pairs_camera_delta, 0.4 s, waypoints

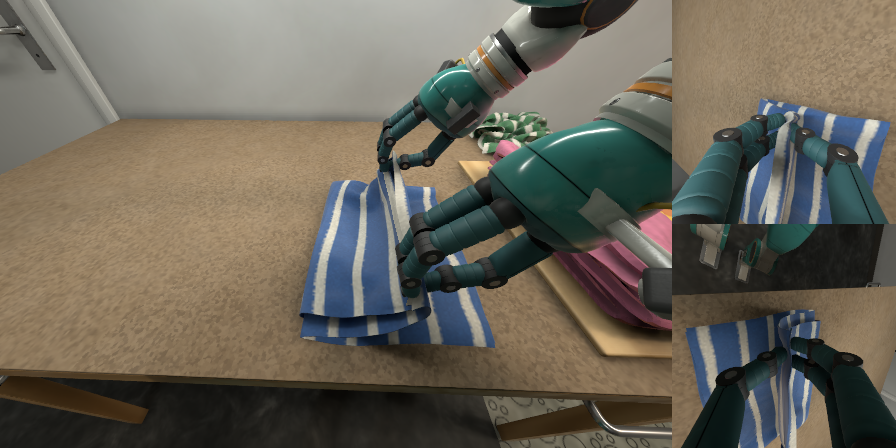R 82 50 205, -53 60 60, -85 -40 -34, 1, tips 0 -5 146, 12 14 147, -12 12 148. L 88 -102 363, -51 40 76, 85 36 39, 0, tips 0 9 145, 12 -7 146, -12 -6 147. Base. Head 26 43. Camera 1050, 0 -73 -68

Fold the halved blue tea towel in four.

R: position x=+15 y=+24 z=+20 rotation rx=+0.0 ry=-1.2 rz=+1.3 grip=-1 thumb thumb_x=+0 thumb_y=+18 thumb_z=-9 index index_x=+0 index_y=-14 index_z=-5 middle middle_x=+0 middle_y=-17 middle_z=-7 | L: position x=+13 y=+23 z=+21 rotation rx=+1.9 ry=-1.2 rz=+1.9 thumb thumb_x=+0 thumb_y=-17 thumb_z=-9 index index_x=+0 index_y=+12 index_z=-5 middle middle_x=+0 middle_y=+15 middle_z=-7 | base forward=+0 left=+0 turn_left=+0.0
